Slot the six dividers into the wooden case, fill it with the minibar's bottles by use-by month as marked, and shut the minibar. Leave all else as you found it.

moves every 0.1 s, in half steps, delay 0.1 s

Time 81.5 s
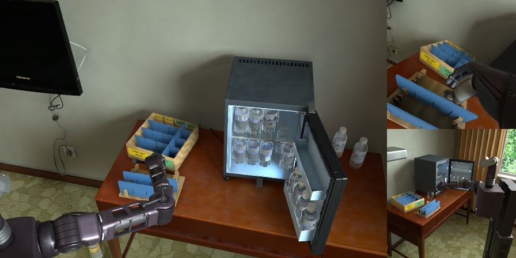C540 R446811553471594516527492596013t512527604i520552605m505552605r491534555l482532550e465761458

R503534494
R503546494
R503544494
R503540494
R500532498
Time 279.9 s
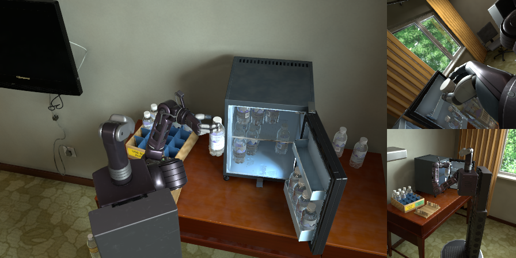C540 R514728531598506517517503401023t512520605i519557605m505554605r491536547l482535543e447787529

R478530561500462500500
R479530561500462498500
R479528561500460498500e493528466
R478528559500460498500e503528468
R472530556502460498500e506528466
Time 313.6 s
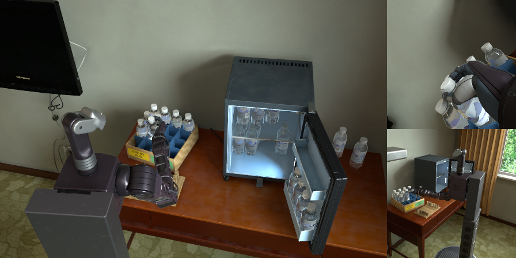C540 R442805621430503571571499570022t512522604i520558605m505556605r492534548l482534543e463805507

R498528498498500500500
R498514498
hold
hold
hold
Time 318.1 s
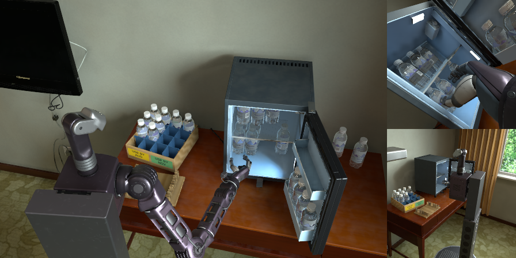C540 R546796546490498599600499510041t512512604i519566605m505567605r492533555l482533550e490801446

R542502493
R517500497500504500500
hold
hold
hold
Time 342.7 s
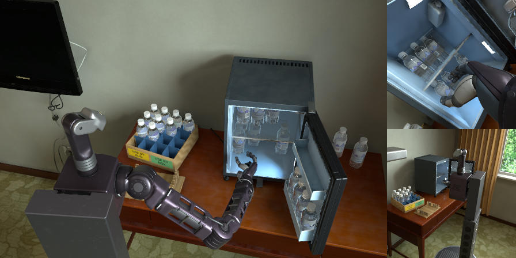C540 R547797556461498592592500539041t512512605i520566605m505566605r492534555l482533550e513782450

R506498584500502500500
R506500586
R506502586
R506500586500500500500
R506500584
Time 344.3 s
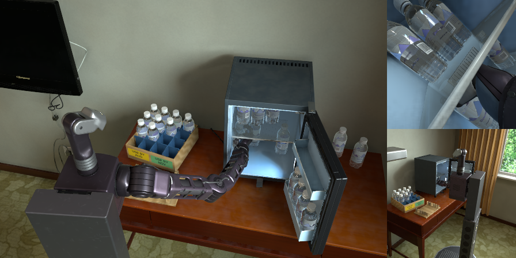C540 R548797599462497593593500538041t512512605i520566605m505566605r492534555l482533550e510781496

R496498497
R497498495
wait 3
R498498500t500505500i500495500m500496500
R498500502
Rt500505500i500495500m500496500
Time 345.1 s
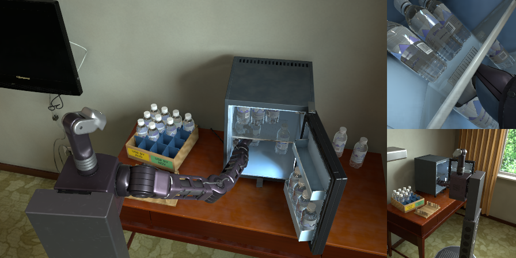C540 R548797599462497593593500538037t512514605i520563605m505564605r492534555l482533550e510781495

R496498501t500504500i500495500m500496500
Rt500504500i500495500m500496500
Rt500501500i500495500m500496500
Rt500499500i500499500m500496501
Rm500496501
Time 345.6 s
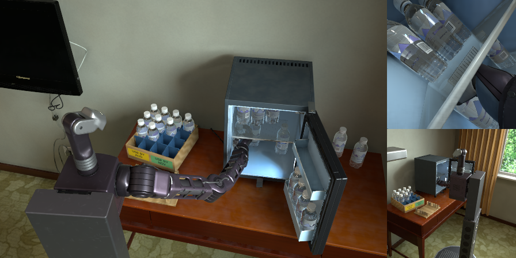C540 R548798600462497593593500538028t512517605i520558606m505558605r492534555l482533550e510781496

Ri500501500m500495500
R497498495m500494500
R499494484t501507499i500496499m500498499
R503490468t501513498i499493499m500496498r500500498l500500499
R507490448t502518496i499491498m500493496l501500498
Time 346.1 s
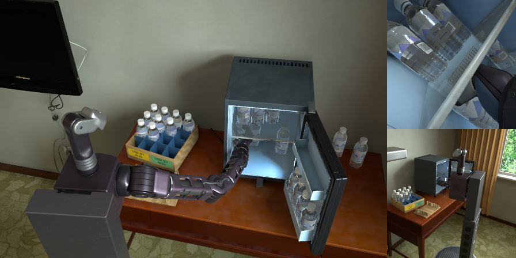C540 R548797598462497593593500538026t512517605i520557605m505555606r492534555l482533550e511782492

R509492437t502515496i499493498r500500497
R508492430i499493498l501500498
R504492428t504517496i499492498m500492497r500500498l500500498
R501494423t504519495i499491497m499491496r500500498l500500498
R495496420t504520494r500500498l500500498
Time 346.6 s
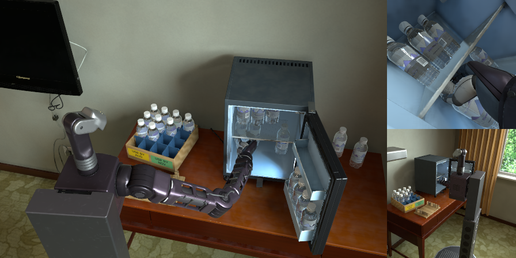C540 R550796579463497593593500537024t511519604i520556605m505554605r492534551l482533546e515782473

R488496415r500500498
R483496410t504520495r500500498l500501498
R478494403498500500500
R477488399496500497500
R478460411498504498500r500501499l500501499
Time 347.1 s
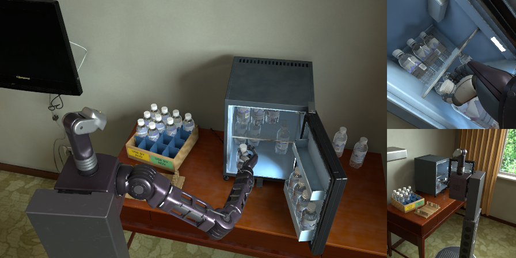C540 R547796558463499593593501537024t511519604i520556605m504554605r492534549l482534544e513781448

R481432430498508498500
R485406455500512500500
R488392474500514500500
R489388482502514500500r499501499e485506481
R489390482502514498500e493502491
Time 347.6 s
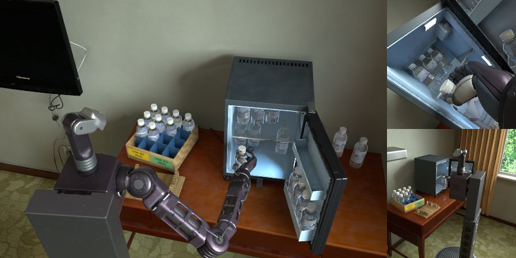C540 R544775544472501596596500528024t512519604i520556605m504554605r492534548l482535543e506780434

R489388482502514498500e500500498
R489388482502516500500e507496507
R489388484502516500500
R489390484500514500500
R489388484500514500500
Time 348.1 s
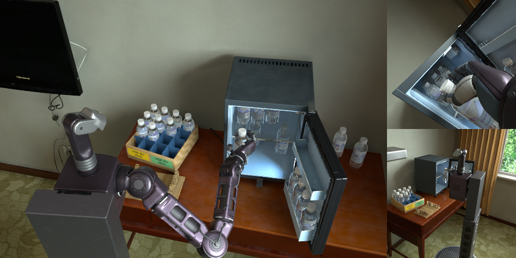C540 R542747539485501599599500515024t512519604i520556605m504554605r491535547l482535543e509778436

R489390484500514500500e536460524
R489392484502514498500e538452527
R488396486502514498500e540448529
R490414488500512498500
R493438493500508500500
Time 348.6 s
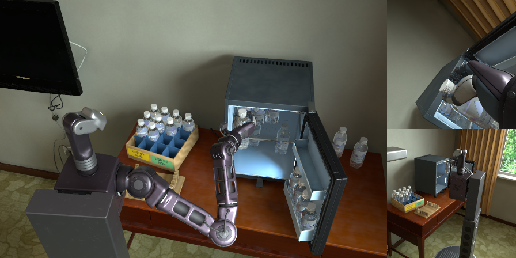C540 R541718534498501600600500502024t512519604i520556605m504554605r491535547l482535543e519767443

R495464495
R496486499
hold
hold
hold
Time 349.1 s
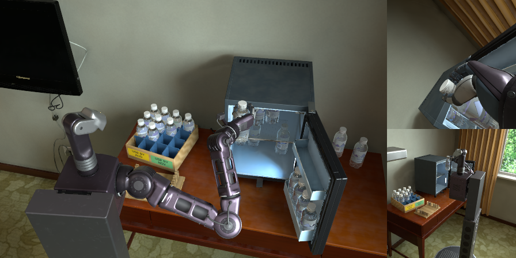C540 R540714533500501600600500500024t512519604i520556605m504554605r491535547l482535543e520764445

hold
R497500504
hold
hold
hold
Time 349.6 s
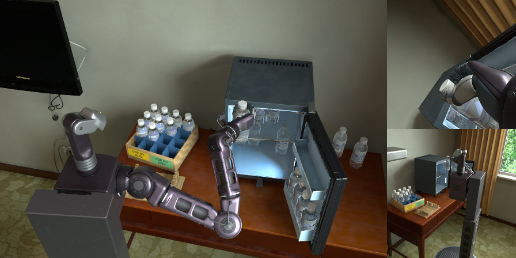C540 R540714534500501600600500500024t512519604i520556605m504554605r491535547l482535543e520764445

R483512515500494500500
R467526529500484500500m500492497r500501499
R450542544500474502500
R440552555500468502500e493512493
R435560560500466502500e494508497
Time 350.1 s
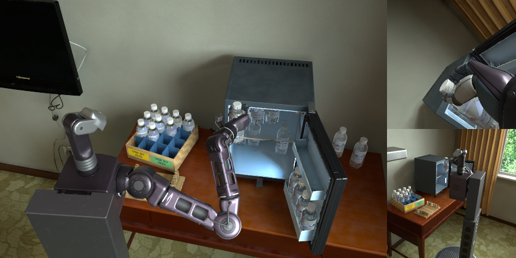C540 R533721540487501599599501513024t511519604i520556605m504554605r491536547l482535543e519766444

R433562562500464502500e498506502
R429560561500466502500e502506511
R427556559499468504500e507502519
R423556560499472504500e509502528
R421554560500474502500
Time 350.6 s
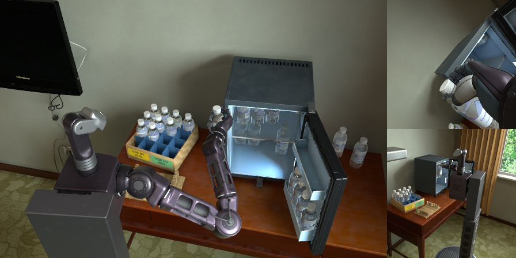C540 R513738557457499590590504543024t511519604i520556605m504554605r491536547l482535543e520768449

R417550557500478500500
R416548555500480502500
R414546554500482502500
R414544552500484502500
R412544552500484502500
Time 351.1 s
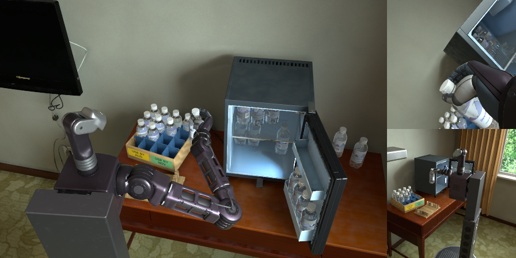C540 R491751571442498581581505558024t511519604i520556605m504554605r491536547l482535543e520774464

R414544552500484502500e474548569
R412544554500486502500e466550571
R412544554500486502500
R410544552500484502500
R410544552500484502500
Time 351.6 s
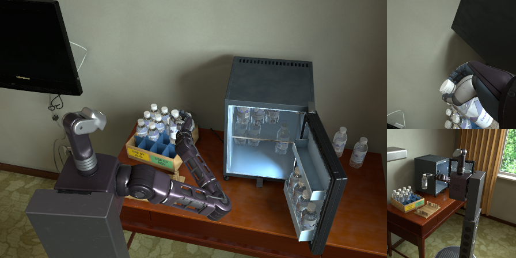C540 R471762584433497574574507567024t511519604i520556605m505554605r491536547l482535543e509788482

R412542552500486502500
R412544552500486500500
R412544552500484500500e446524554
R414542550500484502500e448518554
R414542550500486502500e444516553
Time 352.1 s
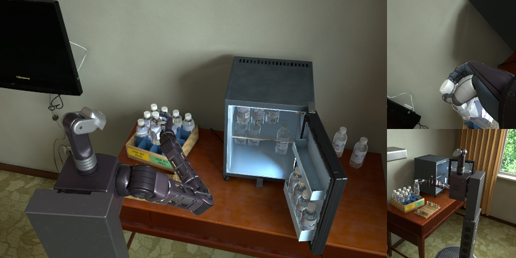C540 R446775598422496563562508578024t511519604i520556605m505554605r491536547l482535543e494797496

R416540551500488502500t505520494e439514551
R425530546e440510545
R434524540500496500500e443508539
R444518533
R455512529
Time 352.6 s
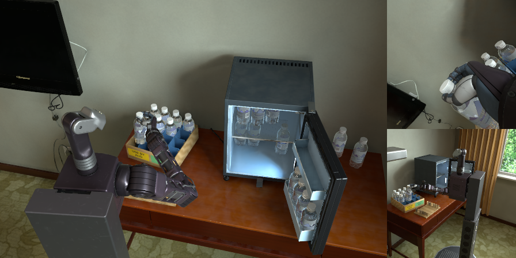C540 R428783610418495558557508582024t512519604i520557605m505554605r491536547l482535543e479800507

R464508522
R471504517
R482502509
hold
hold
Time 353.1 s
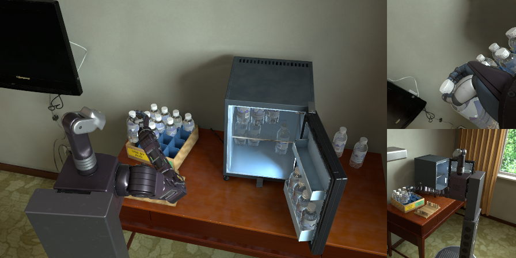C540 R422785614419495558557508582024t512519604i520557605m505554605r491536547l482535543e472800511

hold
hold
hold
R499496494
hold
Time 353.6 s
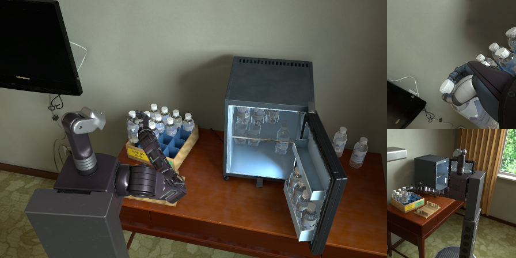C540 R422785614419495558557508582024t512519604i520557605m505554605r491536547l482535543e472800510

hold
hold
hold
R496498499
R496500501
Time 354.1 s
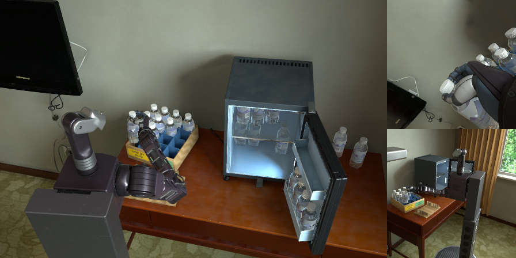C540 R422785613419495558557508581024t512519604i520557605m505554605r491536547l482535543e472801510

R496502501
R496502501
R498502502
R497502504
R498504502
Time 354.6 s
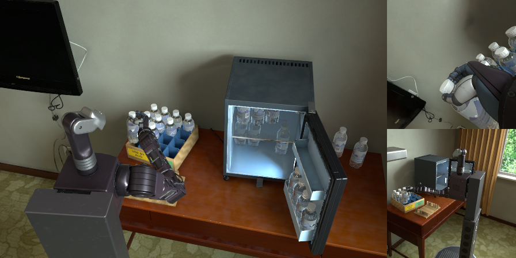C540 R422786614419495558557508581024t512519604i520557605m505555605r491536547l482535543e471801511

R500506500
R502508500
R502508500
R500508498
R502508498
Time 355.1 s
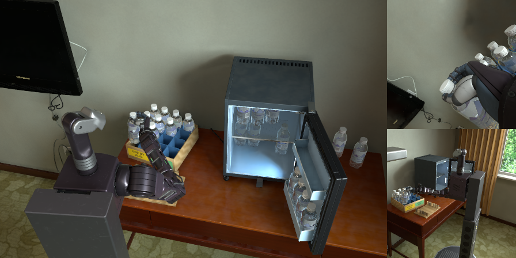C540 R423788615419495558557508582024t512519604i520557605m505554605r491536547l482535543e471801510

R502508498
hold
R498500500
hold
hold
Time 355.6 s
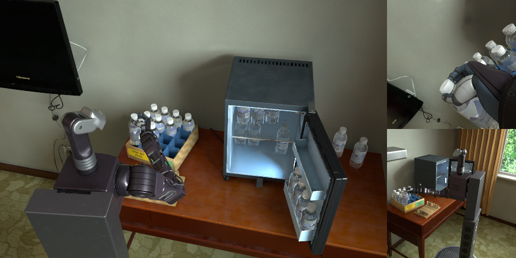C540 R423790615419495558557508581024t512519604i520557605m505554605r491536547l482535543e471801510

hold
R488510490503500496500i499489497
R478528484508500491500
R480544485507500493500
R489552490505500495500
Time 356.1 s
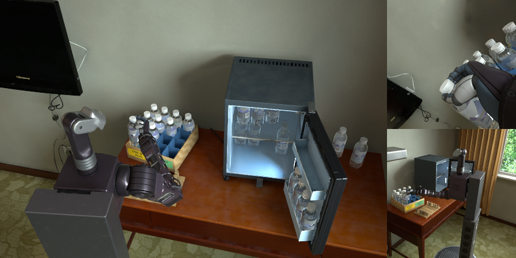C540 R421795613418496558558503582024t512519604i520557605m505554605r491536547l482535543e466804507

R495558495
R496556497
R496546497
R498530498
R498514498
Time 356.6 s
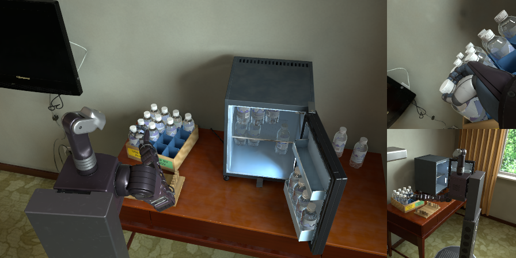C540 R420809613418496557557502582024t512519604i520557605m505554605r491536547l482535543e460807505

hold
hold
hold
R498500498t502510498i499495499m500496499
Rt501500500i500499500m500499500
Rt500498500i500502500m500502500
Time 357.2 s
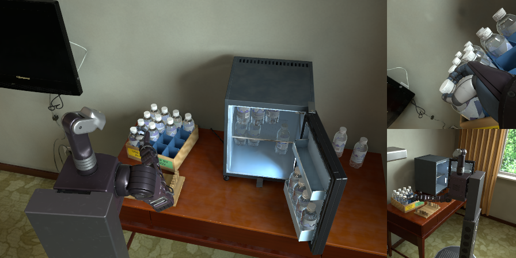C540 R420810613418497558558502582025t512518604i520557605m505555606r491536547l482535543e460807505

Rt500496500i500504500m500504500
Rt501493500i500509500m500512500r500500501l500500501
Ri500507500m500513499r500497503l500499503
Rt501498500m501507499r500498505
Rm501501500r500499503l501499504
